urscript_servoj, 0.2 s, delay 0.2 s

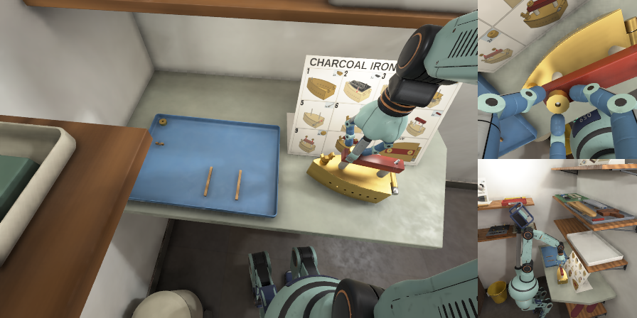R joints 22 -7 122 5 55 142, 302 -123 161, 0 -1 -100, -97 -22 1, 34, tips 0 -24 146, 22 12 146, -22 13 146. Torso joints 162. Base. Head -7 59. Camera 48 202 597, 51 -6 -86, -11 -99 0
servoj([0.3914, -0.1298, 2.1310, 0.0815, 0.9638, 2.4842])
rq_move(195)
set_thumb([0.000, -0.024, 0.146])
set_index([0.022, 0.012, 0.146])
set_middle([-0.022, 0.013, 0.146])
set_torso([0.162])
set_base([0.000, 0.000, 0.0000])
set_head([-0.1138, 1.0285])

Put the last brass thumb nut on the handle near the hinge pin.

servoj([0.3930, -0.1550, 2.1084, 0.0809, 1.0073, 2.4775])
rq_move(188)
set_thumb([0.000, -0.026, 0.146])
set_index([0.023, 0.013, 0.146])
set_middle([-0.023, 0.014, 0.146])
